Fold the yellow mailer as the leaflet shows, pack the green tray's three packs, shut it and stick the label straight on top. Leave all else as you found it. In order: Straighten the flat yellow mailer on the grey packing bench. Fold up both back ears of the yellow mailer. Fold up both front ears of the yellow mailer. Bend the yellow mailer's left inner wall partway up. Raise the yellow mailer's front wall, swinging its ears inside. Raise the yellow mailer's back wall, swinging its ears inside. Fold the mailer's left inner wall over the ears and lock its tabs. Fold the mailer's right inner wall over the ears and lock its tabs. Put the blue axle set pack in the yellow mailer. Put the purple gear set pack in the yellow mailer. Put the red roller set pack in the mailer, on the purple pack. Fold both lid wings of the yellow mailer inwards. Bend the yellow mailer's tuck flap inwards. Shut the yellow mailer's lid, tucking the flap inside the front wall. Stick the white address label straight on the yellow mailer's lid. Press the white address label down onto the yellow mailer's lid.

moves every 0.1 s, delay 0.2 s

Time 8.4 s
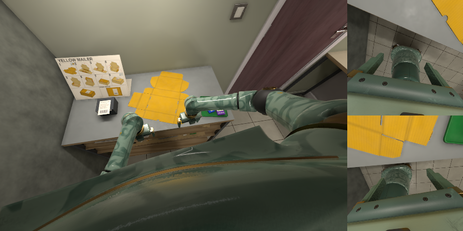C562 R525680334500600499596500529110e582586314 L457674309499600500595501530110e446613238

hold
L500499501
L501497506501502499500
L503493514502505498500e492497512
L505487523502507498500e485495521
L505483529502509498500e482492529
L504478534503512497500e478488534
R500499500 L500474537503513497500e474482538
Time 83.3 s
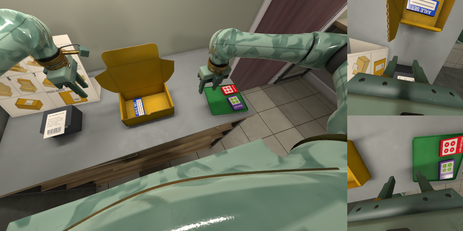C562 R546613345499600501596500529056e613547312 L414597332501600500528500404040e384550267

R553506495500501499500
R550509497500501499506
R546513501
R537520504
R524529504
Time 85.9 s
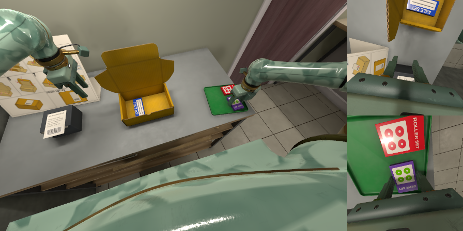C562 R583637344500600500596500529056e625548297 L414597332500600500528500404040e384550267

hold
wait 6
R499484499
R496468499
R486459498
R474459497
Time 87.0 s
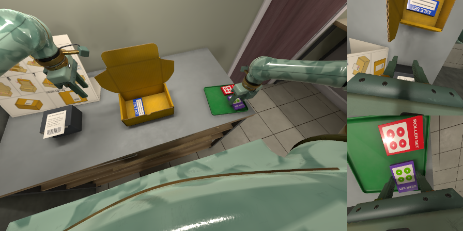C562 R582632344500600500596500529054e626547296 L414597332500600500528500404040e384550267

R463466497
R455475497
R450486495
R447493494e474506531
R446496493e469505533
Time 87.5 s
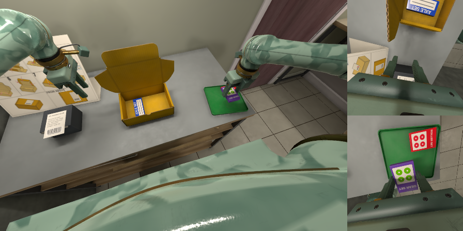C562 R565615343500600500596500529054e623545300 L414597332500600500528500404040e384550267

R446497493
R446498493
R447498494
R447498495
R446498496
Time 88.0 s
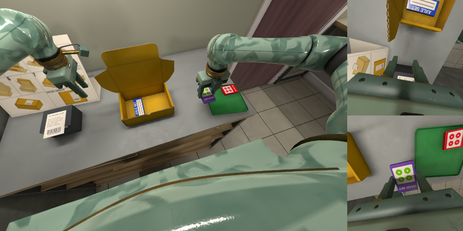C562 R536613339501600500596499529054e606548317 L414597332500600500528500404040e384550267

R446499498
R448499500
R448499506
R449499511
R450501509
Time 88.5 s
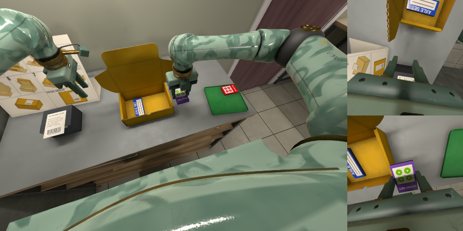C562 R507613339501600500596499529054e580550329 L414597332500600500528500404040e384550267

R451505504
R459518498
R468533494
R483544495
R495547498
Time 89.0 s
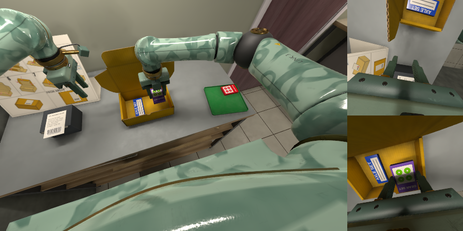C562 R482618341501600500596499529054e554553332 L414597332500600500528500404040e384550267

R501538500501500501500
R502523501
R502510500
hold
R501500500
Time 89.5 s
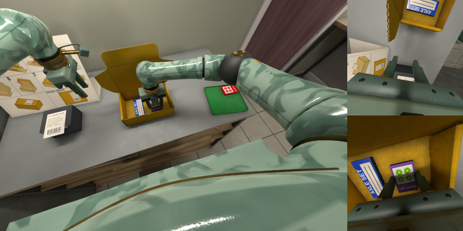C562 R479637340500600500596500529054e548564327 L414597332500600500528500404040e384550267

hold
R500499500500500500510
R500499500
hold
hold
R500497499
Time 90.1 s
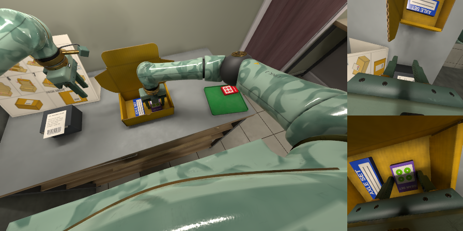C562 R479637340500600500596500529064e548565327 L414597332501600500528500404040e384550267

R500484499
R501469500
R501459500500499500500
R504456500500496500500
R516464504500490500500
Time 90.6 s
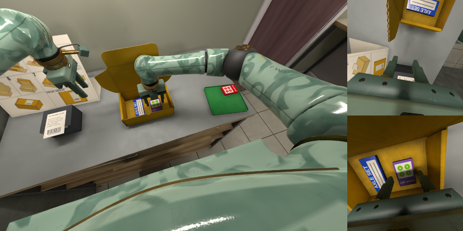C562 R479628340500600501596500529064e549561329 L414597332501600500528500404040e384550267

R531475509499484499500
R543484513499482499500
R549489515500483500500
R550493514500482500500
R549498513500481499500
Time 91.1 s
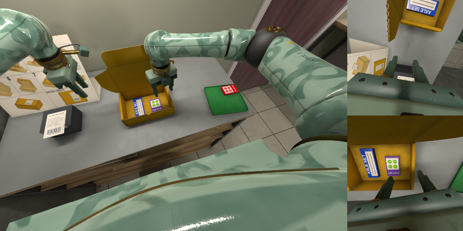C562 R493613345500600500586500551064e561552332 L414597332501600500528500404040e384550267

R549500513500481499500e541505489
R551501512500482499500
R552502512500482499500
R552502512500481499500
R553502512500481499500
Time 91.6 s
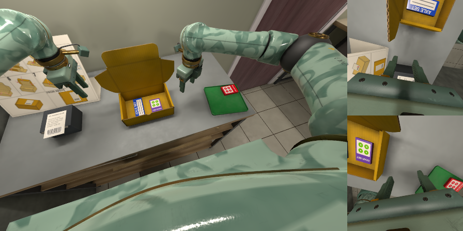C562 R520612352500600501563500577064e586553327 L414597332501600500528500404040e384550267

R553502511500482500500
R553503511500481500500
R551503511500481499500
R548504511500481499500
R545505510500481499500
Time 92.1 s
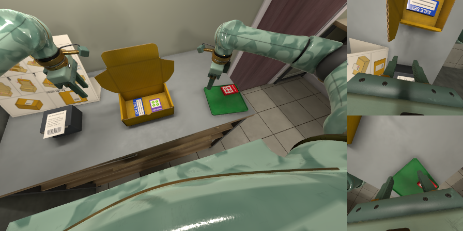C562 R549614358499600500532500595064e605552317 L414597332501600500528500404040e383550267

R541505509500481500500
R538506508500481500505
R533509508501481499500
R528513507501481499500
R521523506500483500500
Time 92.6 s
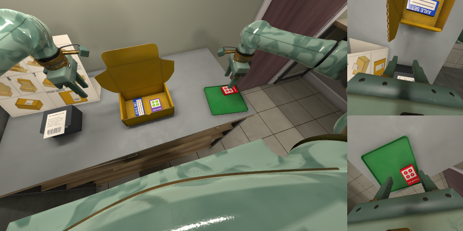C562 R572617364500600500497500600069e615551308 L414597332501600500528500404040e384550267

R514531504500486500500
R507521502501492499500
R502507500
hold
R500499499500500500500
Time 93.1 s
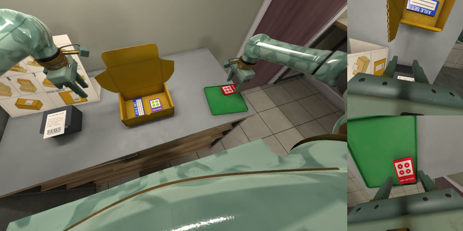C562 R580628366500600500473500596069e616555306 L414597332500600500528500404040e384550267

hold
R500501500
R499509500500501501500
R498518499
R499519499500501500500
R500514500
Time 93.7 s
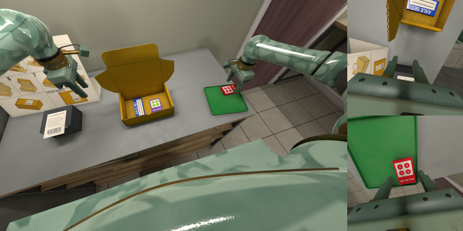C562 R580629366500600500474500597069e616556306 L414597332501600500528500404040e384550267

R500508500
R500503499
hold
hold
hold
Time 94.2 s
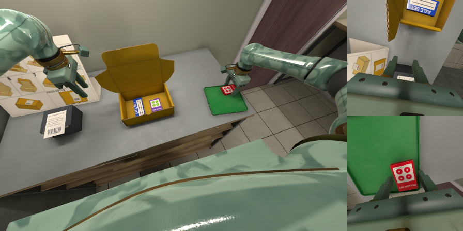C562 R580635366500600501475499597069e614558307 L414597332501600501528500404040e384550267

R501502499499500500497
hold
R500502499499500500497
R500502499499500500497
R500502499499500500497
R500502499499500500497
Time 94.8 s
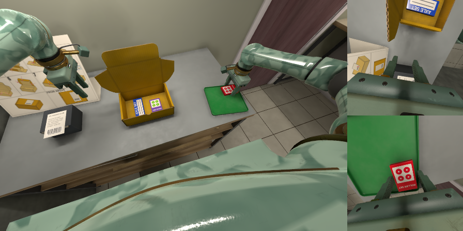C562 R580635366499600501475499597065e615558307 L414597332501600500528500404040e384550267

R500502499499500500497
R500502499499500500497
R500502499499500500497
R501502498499500500497
hold
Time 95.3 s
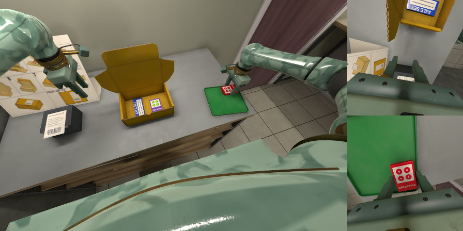C562 R579635367499600501475499597057e614558307 L414597332501600500528500404040e384550267

R500502499499500500497
R500502499
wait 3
R499487498499502500500
R497471498499505500500
R486459496499510500500
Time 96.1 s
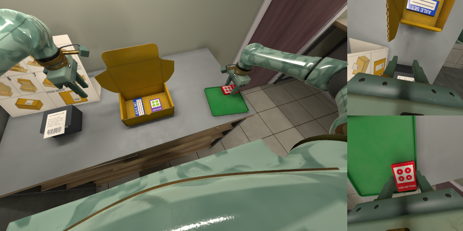C562 R580635366499600501475499597055e615558307 L414597332501600500528500404040e384550267

R474457492499516500500
R465466489500519500500
R460477488500519500500
R458487487499519500500
R457493487499519500500
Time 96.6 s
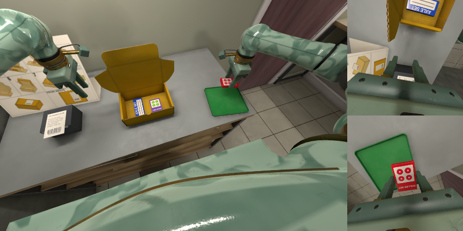C562 R570617363500600501497499600055e615552308 L414597332500600500528500404040e384550267

R455496486499519501500
R453497484500519501500
R452497484500519500500
R451498484500520500500
R450498485500520501500
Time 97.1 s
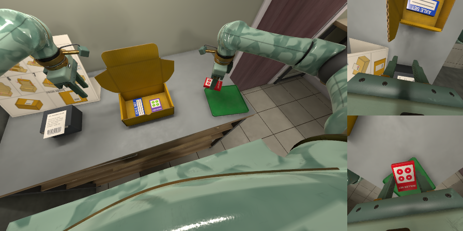C562 R546613356500600500532500595055e606554316 L414597332500600500528500404040e384550267

R449498485499519501500
R449498485499519500500
R449499486500519500500
R450499489500519501500
R450499490500520501500
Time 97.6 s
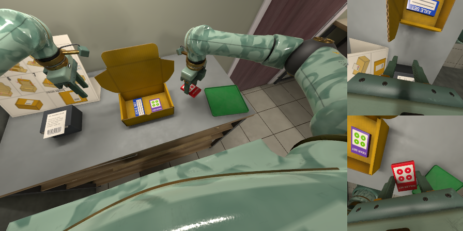C562 R519613348500600500564500577055e587554326 L414597332500600500528500404040e384550267

R451499493500519501500
R452501495500519501500
R454508493501519500500
R458519489501518500500
R472533491500513501500
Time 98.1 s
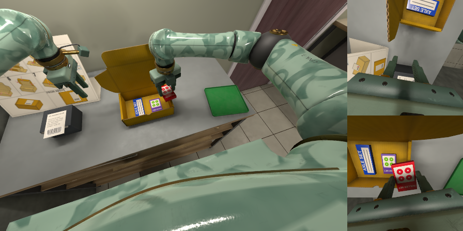C562 R492613344500600500587500549055e563553332 L414597332500600500528500404040e384550267

R488542496500508501500
R497536499500504501500
R500522500
R501510500
hold
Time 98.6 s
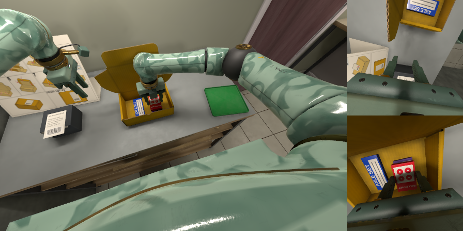C562 R479629340500600500596500529055e548562328 L414597332500600500528500404040e384550267

hold
hold
R501500499500500500509 L501495500
R501497499 L502491501
R501485500 L504489502
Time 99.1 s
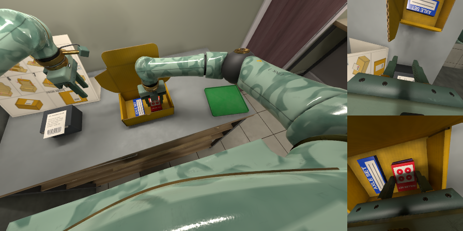C562 R479632340500600500596500529055e549563328 L414597332501600500528500404040e384550267

R500472500500500500476 L504490502
R501466500500496500500 L503490502499500501500
R501465499500492500500 L504490502
R504470500500487500500 L505490503500499500500
R507476501500484500500 L505490503
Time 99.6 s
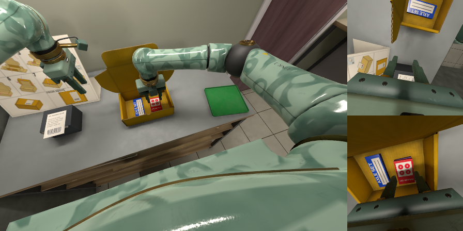C562 R479622340500600500595500532040e550558330 L415592334500600500528500404040e385546269

R509479501500482500500 L505490503
R511479501500482500500 L505491504
R513479502500483500500 L506492505
R515481503500482499500 L507493505
R515481503500482499500 L507494505
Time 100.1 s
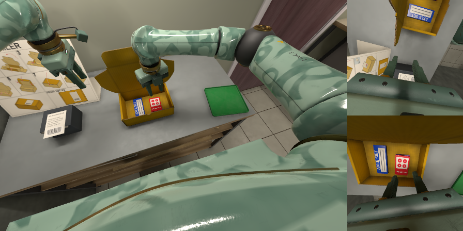C562 R483608341499600500581501558040e555551332 L418587336500600500528500404040e386543272

R515481503500482500500 L507496506
R515481503500482500500 L507497506
R515481505500483499500 L507497505
R513482506500483499500 L506498505
R512482506499482500500 L506498506
